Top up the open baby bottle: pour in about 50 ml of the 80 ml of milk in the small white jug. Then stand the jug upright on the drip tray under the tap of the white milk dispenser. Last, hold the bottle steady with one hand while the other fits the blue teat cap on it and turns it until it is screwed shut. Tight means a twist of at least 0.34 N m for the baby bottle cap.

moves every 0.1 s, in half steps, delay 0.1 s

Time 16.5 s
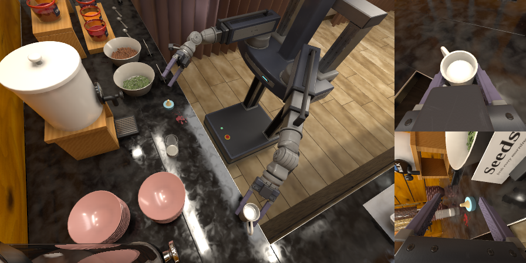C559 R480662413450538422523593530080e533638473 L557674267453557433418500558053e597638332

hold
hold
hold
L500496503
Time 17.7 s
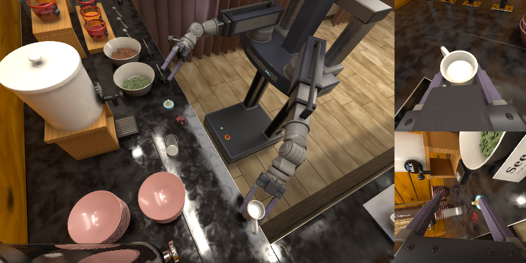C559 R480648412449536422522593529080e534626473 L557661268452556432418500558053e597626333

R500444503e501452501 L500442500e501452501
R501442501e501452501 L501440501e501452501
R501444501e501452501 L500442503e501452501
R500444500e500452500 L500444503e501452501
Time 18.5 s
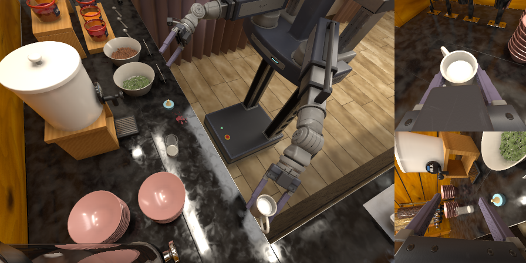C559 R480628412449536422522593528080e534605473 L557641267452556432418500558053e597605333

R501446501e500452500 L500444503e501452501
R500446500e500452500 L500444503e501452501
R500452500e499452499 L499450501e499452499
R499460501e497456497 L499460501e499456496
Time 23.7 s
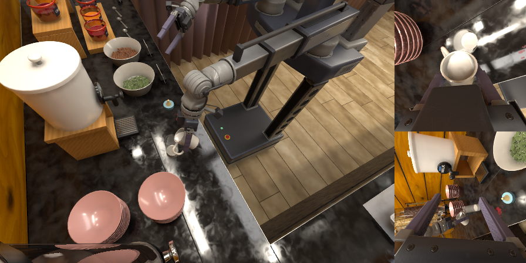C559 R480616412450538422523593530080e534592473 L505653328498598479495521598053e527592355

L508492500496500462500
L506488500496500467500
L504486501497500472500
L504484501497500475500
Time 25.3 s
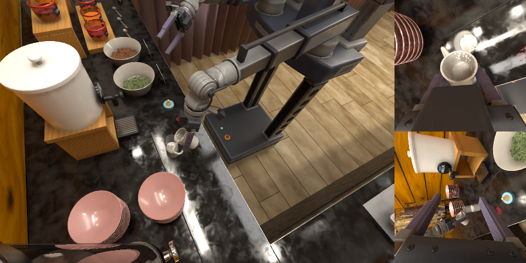C559 R480616413450538422523593530080e534592473 L503651328474595481490517598053e539592355

L483456503506500554500
L484456501504500544500
L492470500501500527500
hold
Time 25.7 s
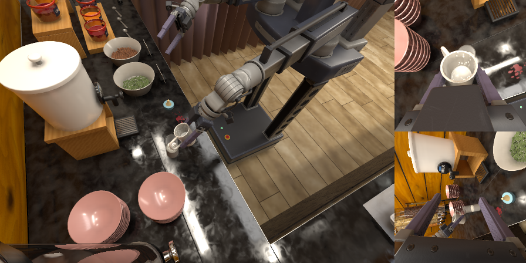C559 R480616412450538422523593530080e534592473 L500644328447583484486510598053e552592355

hold
hold
hold
hold
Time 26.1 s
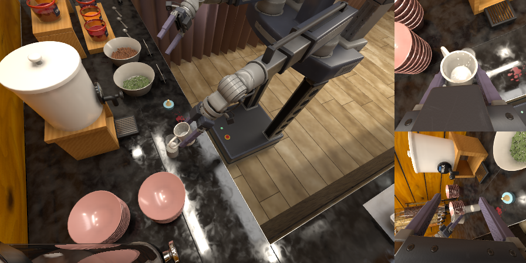C559 R480616412450538422523593530080e534592473 L500644328446582484486510598053e553592355

L500498503
hold
L500498503
hold
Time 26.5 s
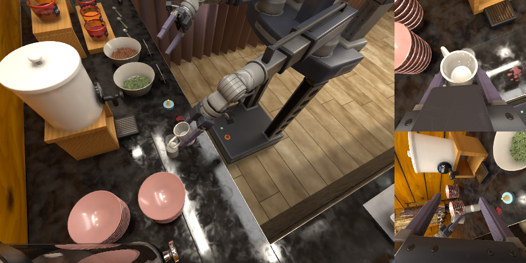C559 R480616412450538422523593530080e534592473 L500644328446583484486510598053e552592355

hold
L496486507500496508500
L489472517500490520500
L479454530499486533500
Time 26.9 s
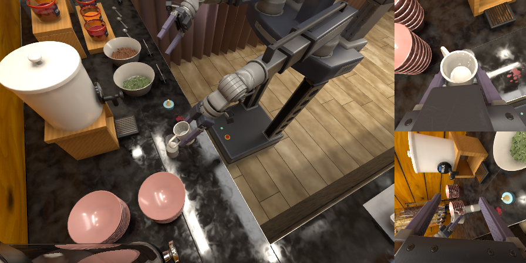C559 R480616412450538422523593530080e534592473 L499642330442579482482509598053e554592357

L467442541499482538500
L449446559499484535500
L432454576500488528500
L422466586499492521500
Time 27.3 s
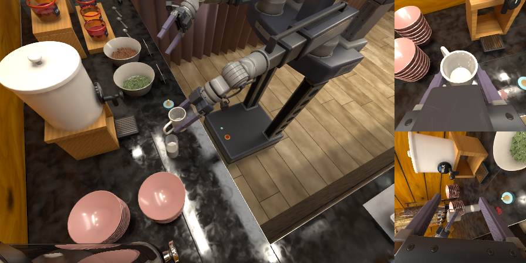C559 R480616413450538422523593530080e534592473 L489632340428564475471505595053e555592371

L419472589499494516500
L422476589499496513500
L426476585499496513500
L436478575500496511500
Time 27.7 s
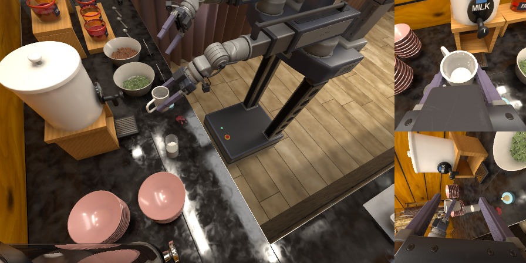C559 R480616413450538422523593530080e534592473 L474628358423557471466503594053e545592387

L446480562500496511500
L458484548500498508500
L470488535500500506500
L483494520500500503500
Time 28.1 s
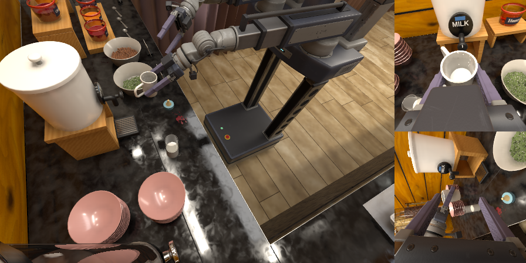C559 R480616413450538422523593530080e534592473 L465625368420552469465501594053e538592396

hold
hold
hold
hold
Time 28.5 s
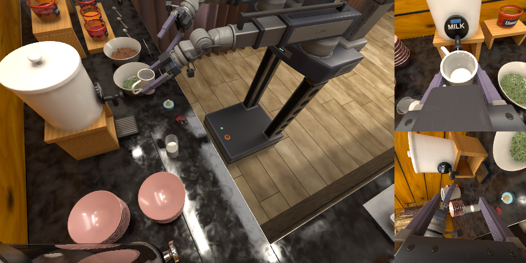C559 R480616413450538422523593530080e534592473 L464625369420552470465500594053e538592396

hold
L503498497
hold
hold
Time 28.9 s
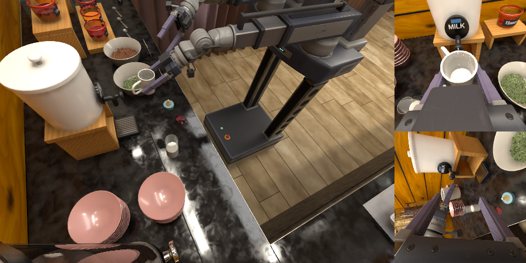C559 R480616413450538422523593530080e534592473 L464625369420552470465500593053e538592396

hold
hold
R500504500e500506500 L501504501e500506500
R500516500e500518500 L501516501e500518500
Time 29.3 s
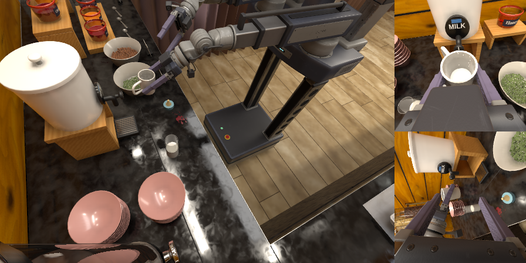C559 R480616413450538422523593530080e534592473 L464625369420552470465500593053e538592396

R501530501e500534500 L501530501e500534500
R501544501e500542500 L500544500e499542499
R501554501e499548499 L500554500e496548499
R500560500e497550497 L500560500e494550497
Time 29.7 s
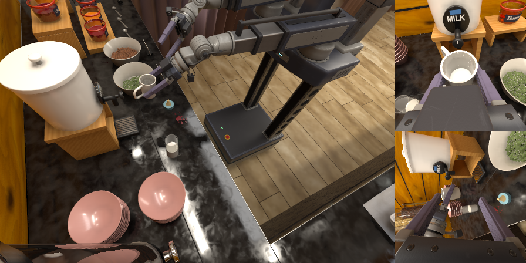C559 R480624413450538422523592530080e533600473 L464633369420552470465500594053e538600396

R501558499e497548497 L500558500e496548499
R501554499e499548499 L501554501e499548499
R501552501e500548500 L503552500e500548500
R501550501e500548500 L503550500e500548500
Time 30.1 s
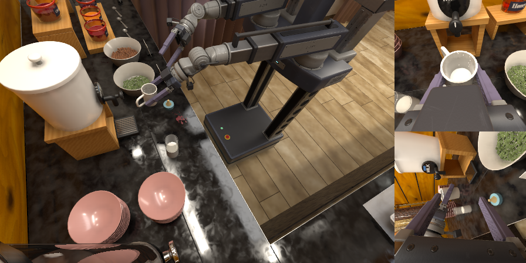C559 R480635412450539423524592531080e533610472 L464644369421553470465500594053e537610396

R501552501e500548500 L500554500e499548499
R500550500e500548500 L500550500e500548500
R500554500e499548499 L500552500e499548499
R500550500e500548500 L501550501e500548500
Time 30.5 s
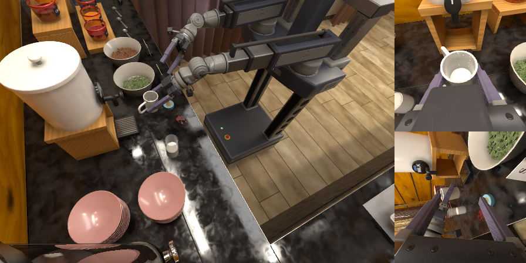C559 R480644413450539423524592531080e533620472 L464653369421553470465500594053e537620396

R501552501e500548500 L501552501e500548500
R501550501e500548500 L501550501e500548500
R500544500e501548501 L500544500e503548500
R500532500e501542501 L500532500e504542501
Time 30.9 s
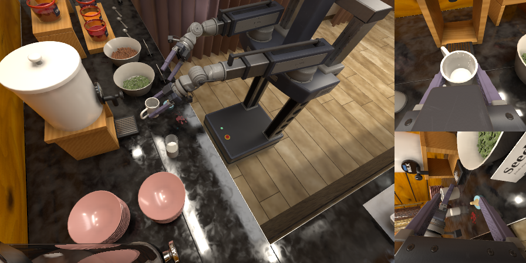C559 R480654413450538422524592531080e533630473 L464663369421553470465500594053e537630396

R500516500e501524501 L501518499e503524500
hold
hold
hold
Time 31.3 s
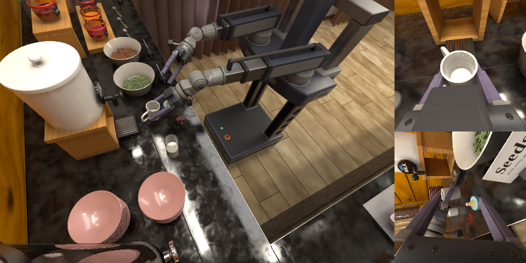C559 R480656413450537422523593530080e534633473 L464665368420552470465500593053e538633396

hold
L483498494
L462500487
L438502477501500499500
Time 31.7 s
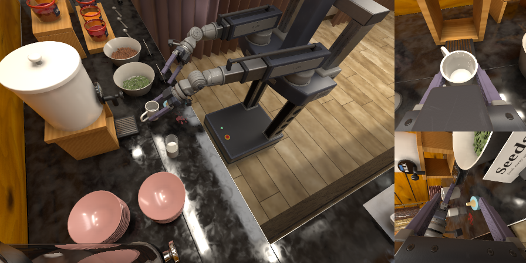C559 R480656413450537422523593530080e533633473 L461665367420552470465500593053e534633395

L428502473
L425500470
L428500473
L438500477500500500500
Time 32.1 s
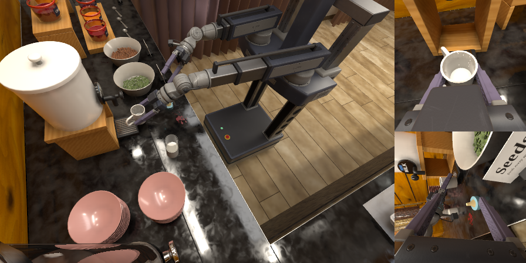C559 R480656413450538422523593530080e533633473 L447666362421553470465500593053e520633389

L445500479
L455502483500500497500
L465506487501500496500
L477508492503500494500
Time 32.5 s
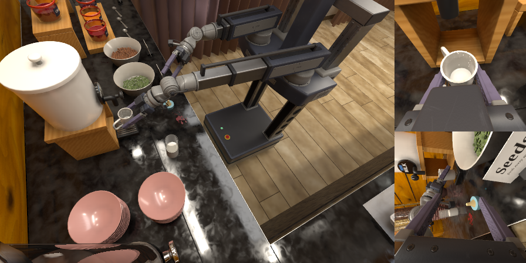C559 R480656413450538422523593530080e533633473 L437667358422555470465500593053e509633385

L486510494503500494527
hold
hold
L501498501500500500500
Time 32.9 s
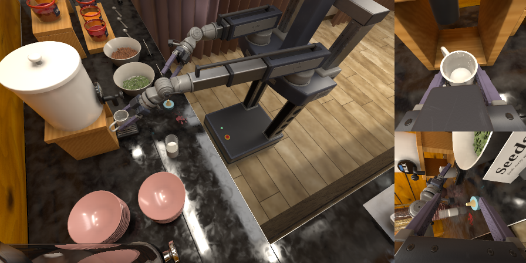C559 R480656413450538422523593530080e533633473 L435669357423557471465500593053e506633384

hold
hold
hold
hold
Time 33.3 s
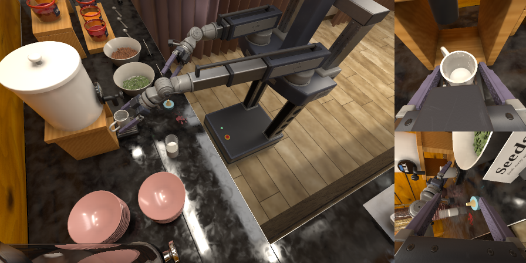C559 R480656413450537422523593530080e533633473 L435669357423557471465500593080e506633384

hold
hold
hold
hold
